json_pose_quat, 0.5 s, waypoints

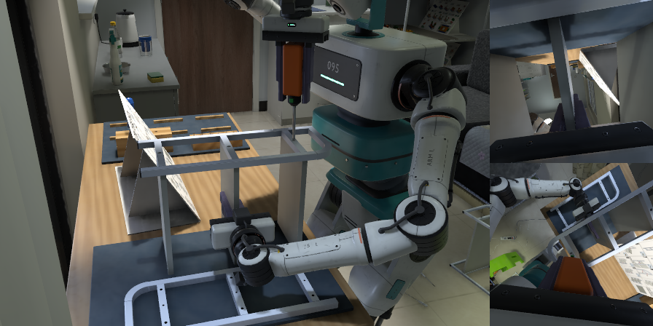R 304 86 380, -1 3 -100, 66 -75 -3, 42. L 444 43 137, -18 -98 0, 98 -18 0, 12. Base. Camera 795 916 675, -37 -82 -43, -91 41 0
{"right": {"position": [0.304, 0.086, 0.380], "rotation": [0.017, -0.935, -0.354, 0.001], "gripper": 0.042}, "left": {"position": [0.444, 0.043, 0.137], "rotation": [0.453, 0.542, 0.452, -0.544], "gripper": 0.012}, "base": [0.000, 0.000, 0.000]}

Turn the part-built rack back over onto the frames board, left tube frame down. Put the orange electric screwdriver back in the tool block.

{"right": {"position": [0.308, 0.080, 0.400], "rotation": [0.010, -0.939, -0.344, -0.004], "gripper": 0.032}, "left": {"position": [0.446, 0.043, 0.142], "rotation": [0.452, 0.540, 0.455, -0.545], "gripper": 0.000}}
